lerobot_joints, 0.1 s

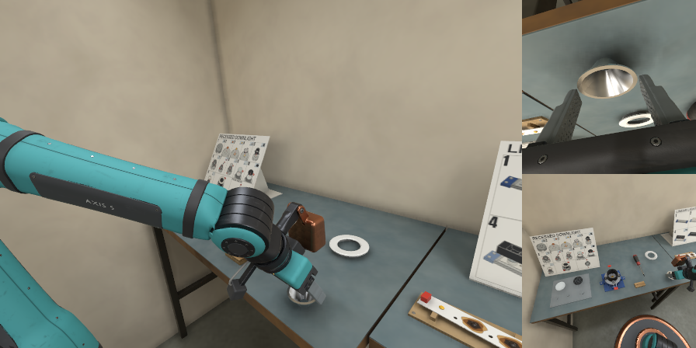R joints 35 -24 137 28 46 -57, 441 -171 40, 52 5 -85, -10 99 0, 68. Camera 175 -485 399, 51 81 -28, 83 -55 -11
{"j1.pos": 34.7, "j2.pos": -24.2, "j3.pos": 136.9, "j4.pos": 28.2, "j5.pos": 45.9, "j6.pos": -56.6, "grip.pos": 62}

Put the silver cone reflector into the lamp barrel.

{"j1.pos": 34.7, "j2.pos": -24.2, "j3.pos": 136.9, "j4.pos": 28.2, "j5.pos": 45.9, "j6.pos": -56.6, "grip.pos": 59}
